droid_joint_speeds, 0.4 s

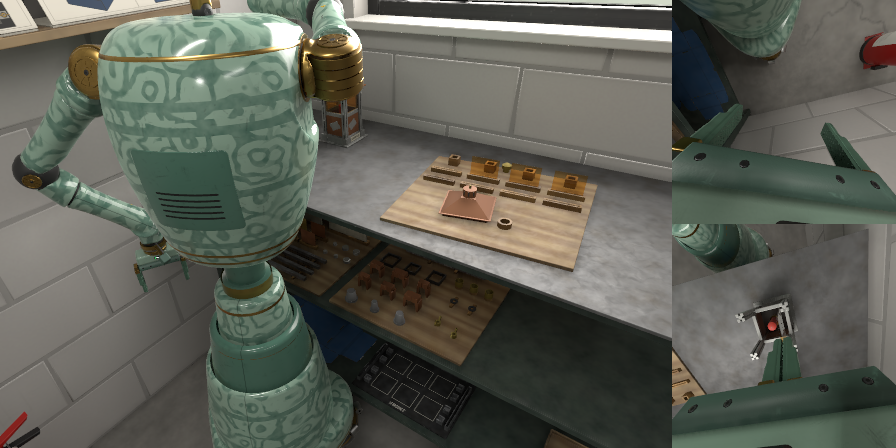R joints 105 -8 -100 46 147 -109 117, 526 51 1130, -9 4 -100, 48 88 0, 1. L joints -10 52 -55 97 33 -55 104, 131 324 646, 1 1 -100, -56 83 1, 110. Torso joints 402. Base. Camera -817 -393 1497, 82 16 -54, 16 -99 -6

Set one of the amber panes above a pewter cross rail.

[-0.14, -0.12, 0.16, -0.28, -0.14, -0.13, -0.06, 1.00, 0.00, 0.00, 0.00, 0.00, 0.00, 0.00, 0.00, 0.00, -0.001, 0.000, 0.000, 0.000]
